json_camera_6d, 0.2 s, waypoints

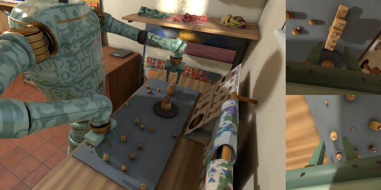R -144 207 613, -3 82 58, 47 -49 73, 41. L 178 -86 981, -4 82 57, 94 23 -26, 50. Base. Camera 617, 4 -82 -58
{"right": {"position": [-0.144, 0.207, 0.613], "rotation": [-0.880, -0.297, 0.371, 0.474, -0.494, 0.729], "gripper": 0.041}, "left": {"position": [0.178, -0.086, 0.981], "rotation": [0.344, -0.527, 0.777, 0.938, 0.232, -0.257], "gripper": 0.050}, "base": [0.000, 0.000, 0.000]}

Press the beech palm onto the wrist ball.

{"right": {"position": [-0.144, 0.207, 0.613], "rotation": [-0.879, -0.296, 0.373, 0.475, -0.494, 0.728], "gripper": 0.041}, "left": {"position": [0.181, -0.090, 0.993], "rotation": [0.448, -0.498, 0.742, 0.893, 0.291, -0.343], "gripper": 0.050}, "base": [0.000, 0.000, 0.000]}
